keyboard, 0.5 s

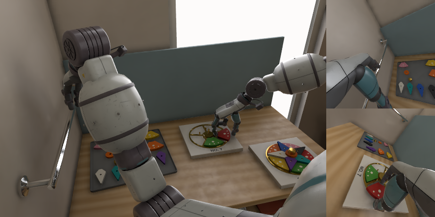R 252 674 920, -1 100 0, -99 -1 12, 40, tips 21 17 153, 21 99 155, 9 55 87. L -256 362 641, 0 100 0, 74 0 -67, 119, tips 21 14 152, 30 -130 154, 6 -130 154. Base. Camera 723, -3 50 87, 100 5 0

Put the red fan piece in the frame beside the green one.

R> a5 r5 w1 i1 j5 x1 middle 0 -1 5
